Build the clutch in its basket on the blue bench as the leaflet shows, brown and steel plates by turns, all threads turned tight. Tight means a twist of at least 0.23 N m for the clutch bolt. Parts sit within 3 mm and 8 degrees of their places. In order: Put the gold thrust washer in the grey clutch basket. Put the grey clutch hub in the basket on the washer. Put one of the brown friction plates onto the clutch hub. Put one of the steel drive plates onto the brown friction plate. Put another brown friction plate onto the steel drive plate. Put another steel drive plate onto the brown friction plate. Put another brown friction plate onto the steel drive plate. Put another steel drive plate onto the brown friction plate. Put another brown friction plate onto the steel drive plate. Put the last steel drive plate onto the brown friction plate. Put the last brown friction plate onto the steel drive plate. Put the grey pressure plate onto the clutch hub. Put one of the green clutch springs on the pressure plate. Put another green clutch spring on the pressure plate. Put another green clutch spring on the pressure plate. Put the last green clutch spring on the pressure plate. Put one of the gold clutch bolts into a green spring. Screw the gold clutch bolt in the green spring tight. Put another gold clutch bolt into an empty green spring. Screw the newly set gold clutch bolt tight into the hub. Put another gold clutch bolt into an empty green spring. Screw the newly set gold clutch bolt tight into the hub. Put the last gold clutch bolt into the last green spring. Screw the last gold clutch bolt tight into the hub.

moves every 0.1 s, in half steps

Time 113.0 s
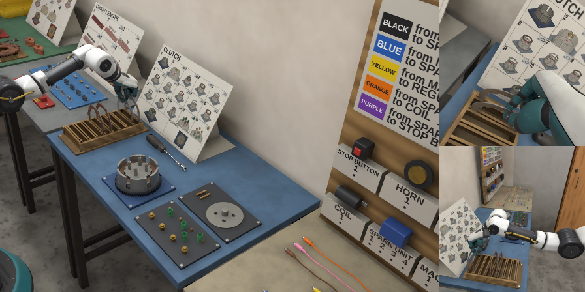C534 R426717636492599510577500563000t515541624i516552625m506544572r490540563l479539557e346682571

Rt501512496m500500497r500500497
Rm500500497r500500497l500500498
Rm500500497r500500497l500500498
hold
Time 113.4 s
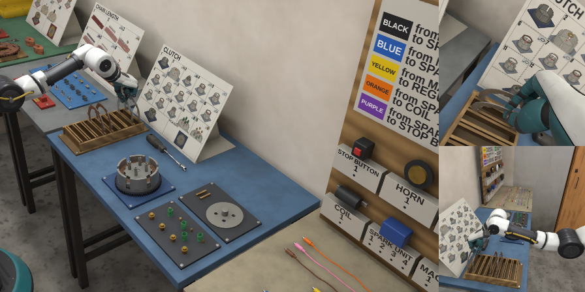C534 R426717635492599510577500563000t515541624i517552625m506544568r490540560l479540554e346682571

R497492501m500500497r500501497l500501498
R497480501
R496464500m500500497l500501498
R496448500
